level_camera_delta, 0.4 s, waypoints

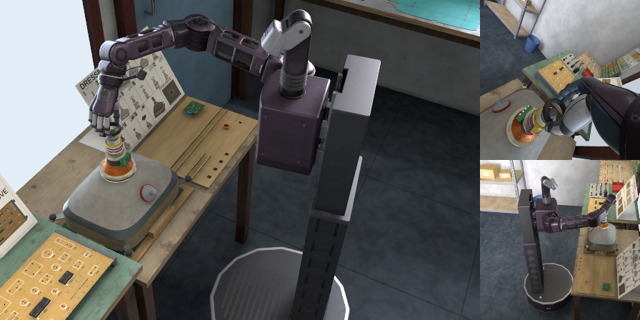R -317 1016 1158, 1 100 0, -29 0 -96, 43, tips 13 10 105, 18 65 106, 4 67 105, -11 59 101, -23 61 92. Base. Camera 2067, 2 70 72, 100 -3 0

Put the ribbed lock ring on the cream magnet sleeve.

R500526500499499500486t501512499i499492499m499498500r500500501l500501500 B500500500
